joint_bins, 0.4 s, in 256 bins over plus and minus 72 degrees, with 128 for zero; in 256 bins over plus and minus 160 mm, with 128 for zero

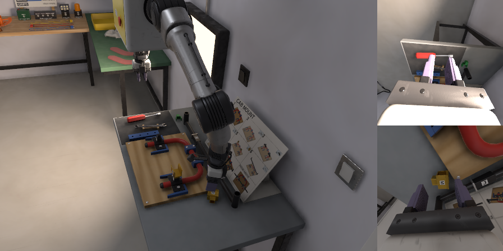R joints 6 67 -74 98 42 -40 -106, 168 -434 96, -9 1 -100, 43 90 -3, 60. L joints 4 73 -91 132 4 -59 -7, 62 320 208, 1 0 -100, 99 -10 1, 26. Torso joints 705. Base. Camera -266 -1189 993, 31 75 -58, 94 -35 6

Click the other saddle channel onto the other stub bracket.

126 127 131 124 121 134 135 162 128 128 128 128 128 128 128 70 128 128 128 128
